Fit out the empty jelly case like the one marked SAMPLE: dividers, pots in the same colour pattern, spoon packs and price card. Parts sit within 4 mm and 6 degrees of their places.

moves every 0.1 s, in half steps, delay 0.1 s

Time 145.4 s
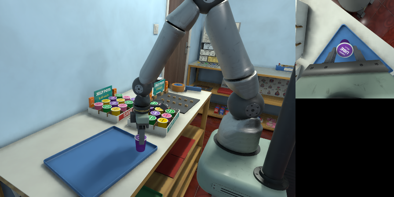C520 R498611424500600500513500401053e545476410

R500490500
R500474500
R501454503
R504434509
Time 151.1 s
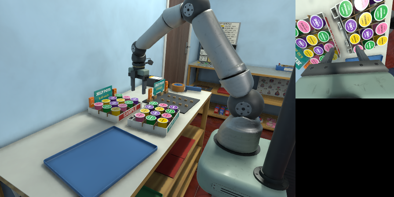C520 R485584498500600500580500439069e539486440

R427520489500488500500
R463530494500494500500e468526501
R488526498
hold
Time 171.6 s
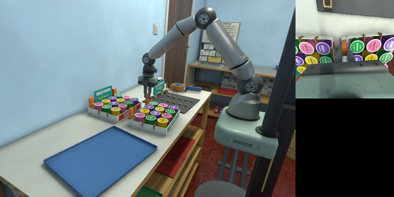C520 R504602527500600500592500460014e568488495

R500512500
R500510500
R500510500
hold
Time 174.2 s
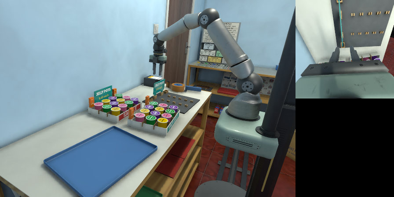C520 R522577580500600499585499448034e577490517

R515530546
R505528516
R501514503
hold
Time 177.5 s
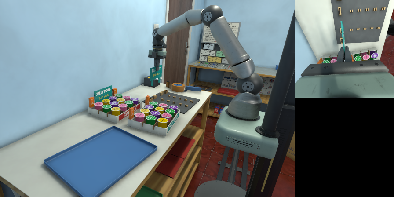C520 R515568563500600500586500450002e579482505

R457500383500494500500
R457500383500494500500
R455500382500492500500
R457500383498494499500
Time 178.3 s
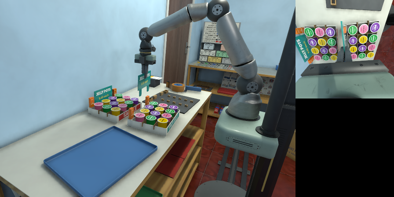C520 R497569511500600500591500459002e578479486

R479560440500496500500
R490560468
R496544491499500502500
R500522500
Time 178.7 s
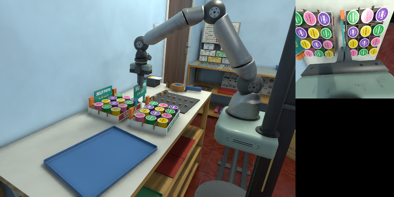C520 R494581503500600500592500461002e572482483

R500508500
hold
hold
R499514502
R499528502
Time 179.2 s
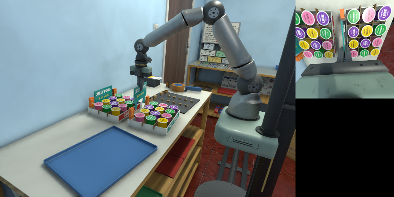C520 R494582503500600500592500460002e572482483

R500532500
R503526499
R502516501
hold
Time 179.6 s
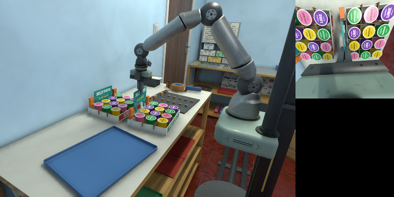C520 R494588503500600500592500460002e570484484

hold
hold
R498500499
R498502499
R500506500
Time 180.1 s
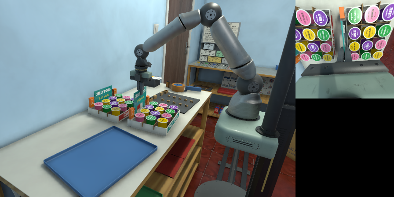C520 R494589503500600500592500460002e569484484

R500508500
R500510500
R500512500
R500512500
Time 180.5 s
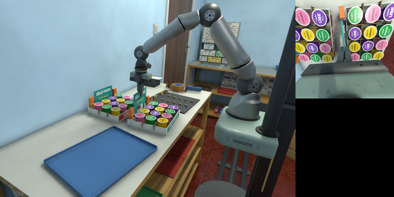C520 R494591503500600500592500460002e569485484

R500512500
R500512500
R500510500
R500510500
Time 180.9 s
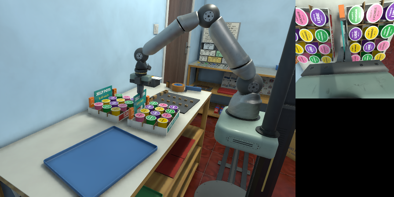C520 R494593503500600500592500460002e568486484

R500512500
R500512500
R500510500
R500510500
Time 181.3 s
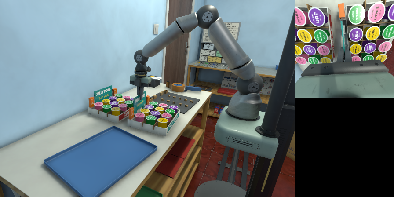C520 R494596503500600500592500460002e566486485

R500512500
R500512500
R500512500
R500510500
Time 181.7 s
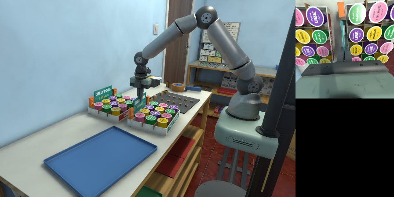C520 R494598503500600500592500460002e565487485

R500506500
hold
hold
R500500500500500500538
hold
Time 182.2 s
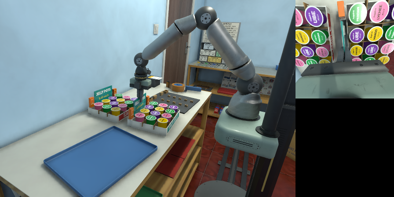C520 R494599503500600500592500460007e565488485

hold
hold
R500490500
R500472500
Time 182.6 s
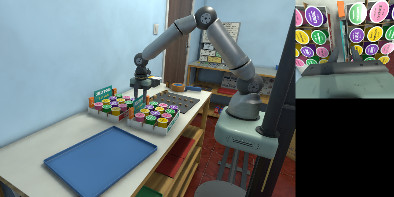C520 R494598503500600500592500460040e565487485

R500446500
R500424500
R509410496
R521404490
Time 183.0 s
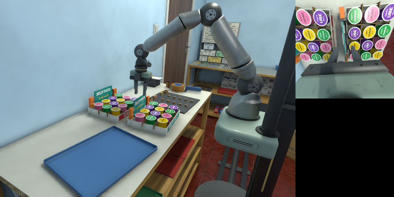C520 R494583503499600500592501460040e572482484

R538408484
R551418479
R550436478
R538456484
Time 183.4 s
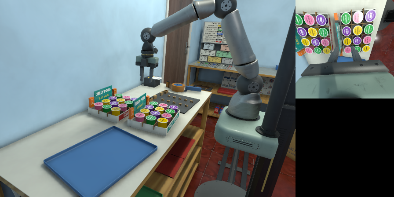C520 R504565499499600500592501460040e587473481

R522476491
R509490496
R501498498
hold
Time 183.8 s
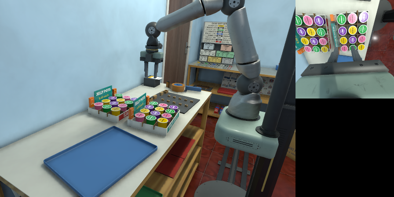C520 R507562497500600500592500460040e590472481

hold
hold
hold
hold
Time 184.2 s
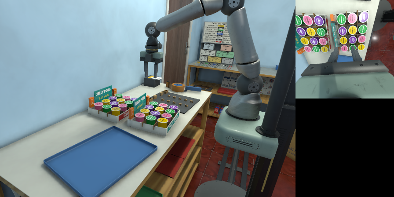C520 R507562497500600500592500460040e590472481

hold
hold
hold
hold
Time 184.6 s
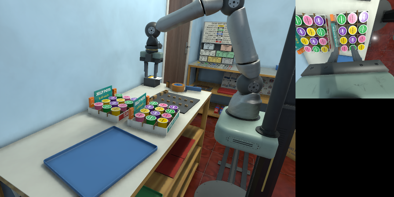C520 R507562497500600500592500460040e590472481

done
